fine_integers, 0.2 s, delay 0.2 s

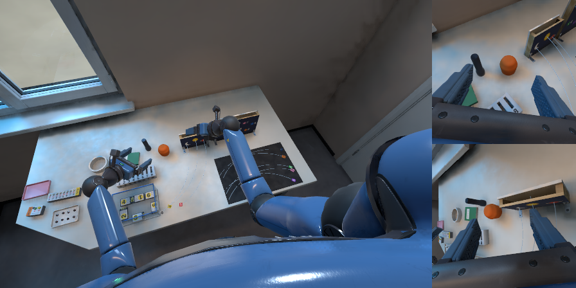R 625 -75 183, 52 52 -68, 11 -83 -55, 78. L 579 194 168, 69 -51 -51, -67 -72 -17, 94. Base. Head -16 57. Camera 98 -19 893, 52 -15 -84, -28 -96 0
62481,-7464,18347,-24386,759,-7267,7830,57942,19367,16767,23360,-10461,14174,9400,0,0,0,-2797,9954

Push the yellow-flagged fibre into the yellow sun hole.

62872,-6776,21145,-25041,-87,-4751,9400,57926,19369,16770,23359,-10463,14172,9400,-8,-9,0,-2779,9953
